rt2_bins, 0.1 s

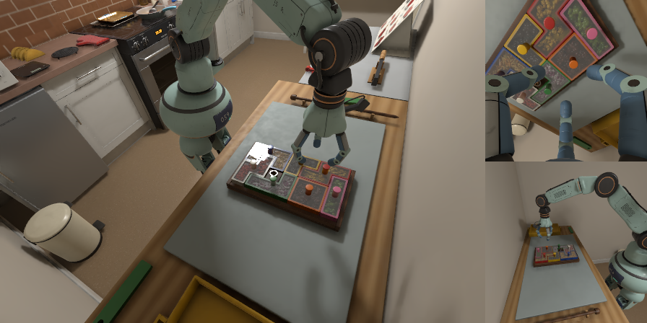R 555 -266 194, 1 -1 -100, 27 -96 1, 60, tips 0 -38 146, 33 19 146, -33 19 146. Base. Camera 611 -678 609, -38 56 -74, 88 47 -10

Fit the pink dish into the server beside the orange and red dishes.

0 122 128 130 128 128 128 147 128 128 128 128 128 128 128 128 128 128 128 128
